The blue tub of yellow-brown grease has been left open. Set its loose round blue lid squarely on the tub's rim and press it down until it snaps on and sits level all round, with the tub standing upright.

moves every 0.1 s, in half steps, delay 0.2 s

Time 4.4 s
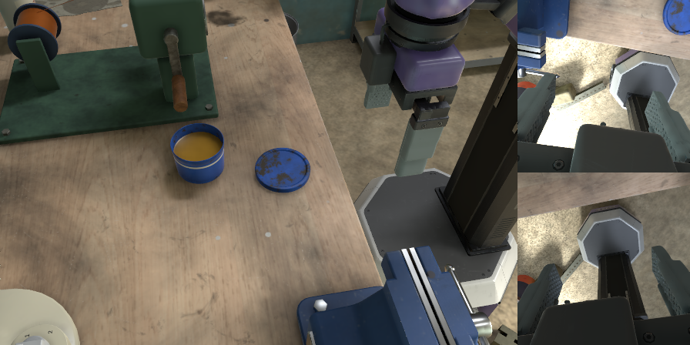C550 R523583445500600500483500599094e531557523 L536599346500600500483500599094e588514405

hold
L492506512500504500500
L475514529500510500500
L455530553500518500500e491506504
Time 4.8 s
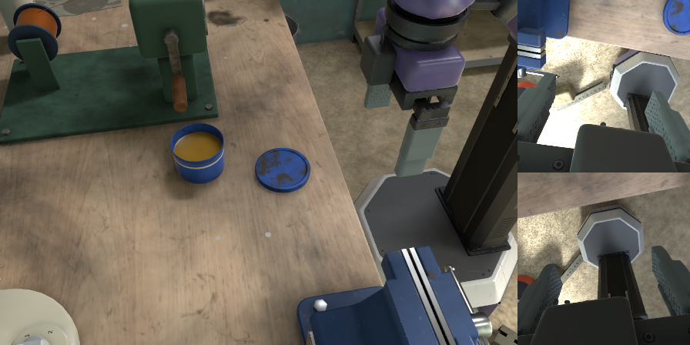C550 R523583445500600500483500599094e531557523 L535599346500600500483500599094e588514405

L438542570500524500500e485508500
L430554582500530500500e481510490
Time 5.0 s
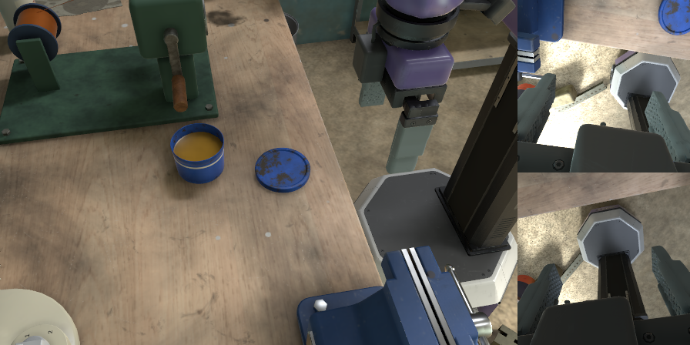C550 R523583445500600500483500599094e531557523 L532601350500600500488500599094e587515405

L428560583500532500500e472514490
L431570580501532502500e466518481
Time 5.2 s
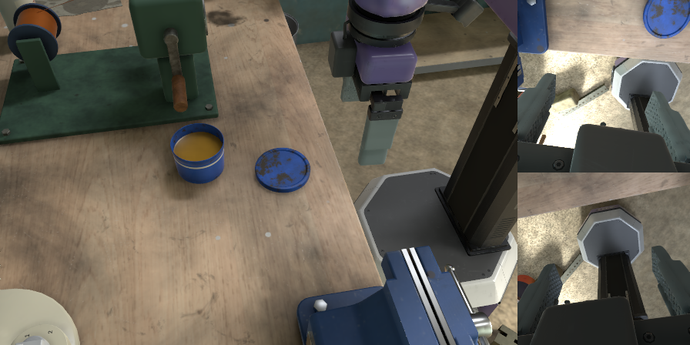C550 R523583445500600500483500599094e531557523 L526606358500600500497500600094e585516405

L436578576501530502500e458526481
L442590569501530502500
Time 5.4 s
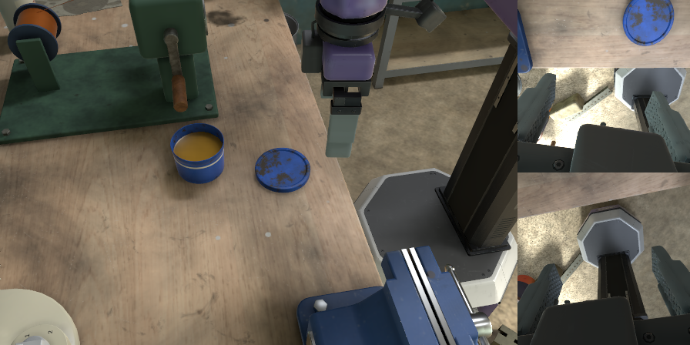C550 R523583445500600500483500599094e531557523 L519612365501600500507500600094e582517404

L449600560501532502500
L460604544501530502500
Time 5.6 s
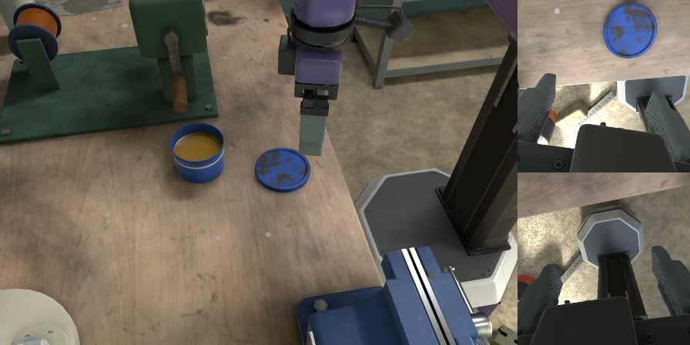C550 R523583445500600500483500599094e531557523 L513622373500600500519500598094e578520402

L473600530500526500500
L485584517500522500500
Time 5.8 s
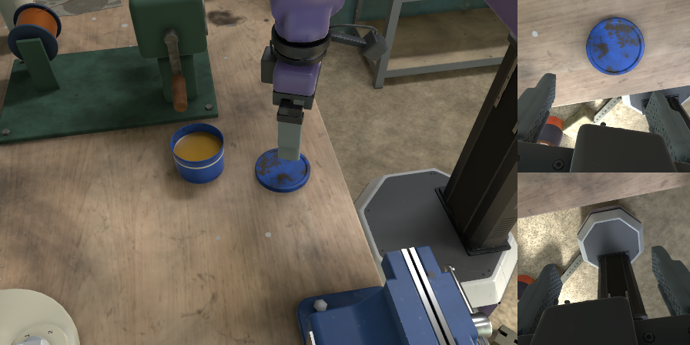C550 R523583445500600500483500599094e531557523 L510629376500600500526500597094e573524402

L494564507501516502500
L497540503501510502500
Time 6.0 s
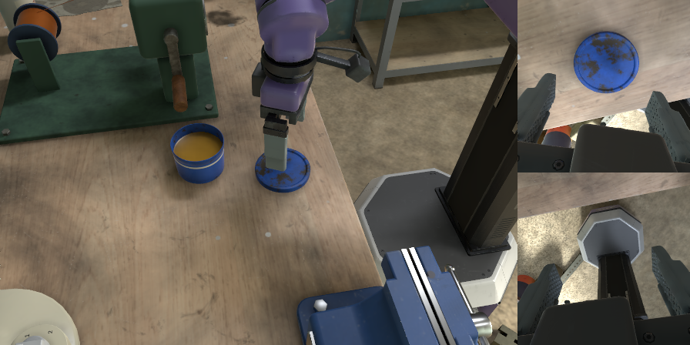C550 R523583445500600500483500599094e531557523 L508637378501600500533500594094e568528401

L500520500
hold
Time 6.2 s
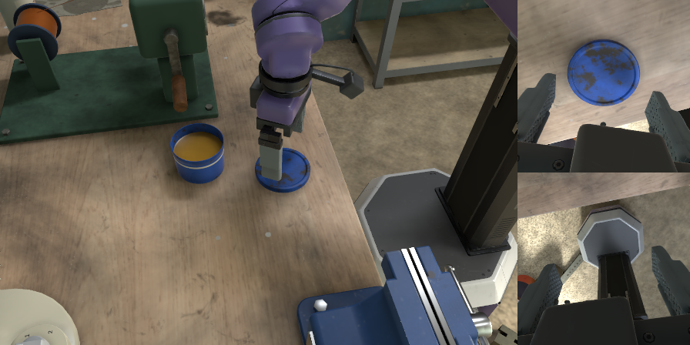C550 R523583445500600500483500599094e531557523 L508641378500600500537500593094e566530400

hold
L502502499
